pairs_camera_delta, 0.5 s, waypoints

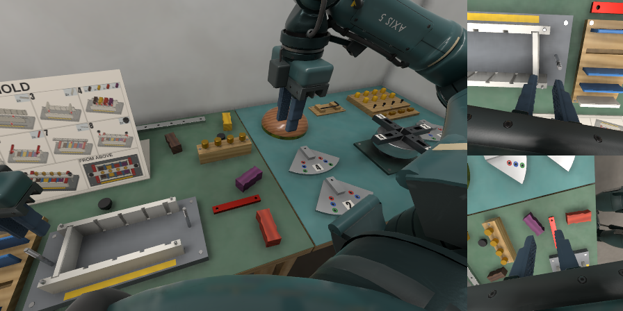R 105 -70 398, 0 72 69, 29 66 -69, 29. L -348 126 346, 0 72 70, -99 8 -8, 24. Base. Camera 464, 0 -72 -69

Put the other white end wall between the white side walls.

R: position x=-1 y=+0 z=+0 | L: position x=-85 y=-12 z=+28 rotation rx=+0.2 ry=+29.5 rz=+28.1 grip=+6 | base forward=+0 left=+0 turn_left=+0.0
